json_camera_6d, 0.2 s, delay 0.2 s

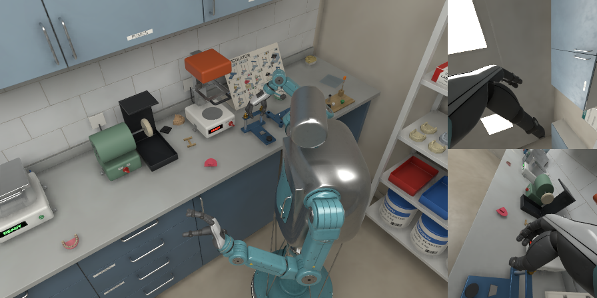R 168 -176 1784, 3 71 70, -99 14 -10, 37, tips 15 21 125, 24 73 126, 7 73 125. L -121 252 1173, -98 -15 -12, -19 77 61, 96, tips 15 12 123, 21 -106 124, 4 -106 125. Base. Camera 2232, -3 -72 -70
{"right": {"position": [0.168, -0.176, 1.784], "rotation": [0.167, 0.686, -0.708, -0.985, 0.138, -0.099], "gripper": 0.037, "thumb": [0.015, 0.021, 0.125], "index": [0.024, 0.073, 0.126], "middle": [0.007, 0.073, 0.125]}, "left": {"position": [-0.121, 0.252, 1.173], "rotation": [0.001, -0.623, 0.782, -0.193, 0.768, 0.611], "gripper": 0.096, "thumb": [0.015, 0.012, 0.123], "index": [0.021, -0.106, 0.124], "middle": [0.004, -0.106, 0.125]}, "base": [0.000, 0.000, 0.000]}

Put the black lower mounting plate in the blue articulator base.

{"right": {"position": [0.167, -0.176, 1.784], "rotation": [0.167, 0.685, -0.709, -0.985, 0.139, -0.098], "gripper": 0.037, "thumb": [0.015, 0.021, 0.125], "index": [0.024, 0.073, 0.126], "middle": [0.007, 0.073, 0.125]}, "left": {"position": [-0.122, 0.252, 1.174], "rotation": [0.001, -0.622, 0.783, -0.192, 0.768, 0.611], "gripper": 0.096, "thumb": [0.015, 0.012, 0.123], "index": [0.021, -0.106, 0.124], "middle": [0.004, -0.106, 0.125]}, "base": [0.116, 0.033, -0.035]}
